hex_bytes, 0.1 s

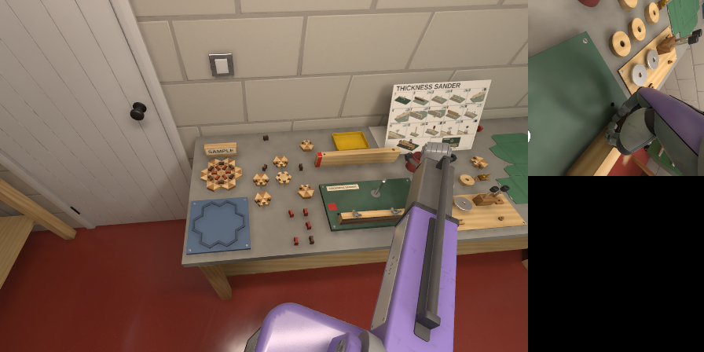R 547 783 449, -42 80 -43, 88 47 2, 3, tips 15 33 121, 15 66 122, 6 36 87, -8 31 78, -18 32 70. Base. Camera 831, 0 80 60, 100 0 0

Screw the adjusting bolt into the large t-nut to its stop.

7FD7F480260F80E8DDFFF8008217EF7FF7D97F38008008008008008008067FA7F4800800800
